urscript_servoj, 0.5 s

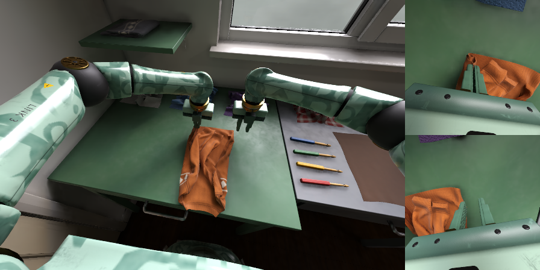R joints 95 20 -95 76 114 -97 86, 581 -101 825, 1 0 -100, 0 -100 0, 26. L joints 101 14 -109 73 113 -87 86, 592 91 805, 8 9 -99, 0 -100 -9, 2. Torso joints 240. Base. Head 8 52. Camera 183 10 1267, 61 8 -79, 14 -99 0
servoj([1.6586, 0.3533, -1.6506, 1.3247, 1.9922, -1.6937, 1.5005]) # right
rq_move(194) # right
servoj([1.7670, 0.2369, -1.9107, 1.2657, 1.9783, -1.5156, 1.4980]) # left
rq_move(250) # left
set_torso([0.240])
set_base([0.000, 0.000, 0.0000])
set_head([0.1380, 0.9091])

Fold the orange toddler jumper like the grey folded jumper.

servoj([1.6577, 0.3576, -1.6503, 1.3260, 1.9915, -1.6934, 1.4976]) # right
servoj([1.7557, 0.1850, -1.9324, 1.2404, 1.9468, -1.5187, 1.5365]) # left
rq_move(255) # left
set_base([0.000, 0.000, -0.0001])
set_head([0.1385, 0.9067])
